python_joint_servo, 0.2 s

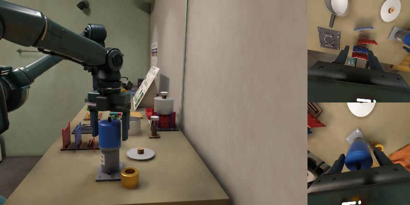R joints 134 15 -131 86 -44 73 161, 483 -89 959, 0 -1 -100, 92 -40 0, 84. L joints 129 36 -102 97 -58 98 -120, 420 148 1047, 0 0 -100, 1 -100 0, 56. Torso joints 266. Base. Camera 541 -732 1181, 10 98 -20, 99 -10 2
right.servo_j([2.334, 0.260, -2.287, 1.501, -0.766, 1.279, 2.815])
right.gripper.move(0.084)
left.servo_j([2.258, 0.626, -1.787, 1.693, -1.005, 1.705, -2.091])
left.gripper.move(0.056)
torso.move(0.266)
base.move(0.000, 0.000, 0.000)

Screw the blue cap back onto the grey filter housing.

right.servo_j([2.341, 0.260, -2.287, 1.500, -0.761, 1.285, 2.825])
right.gripper.move(0.085)
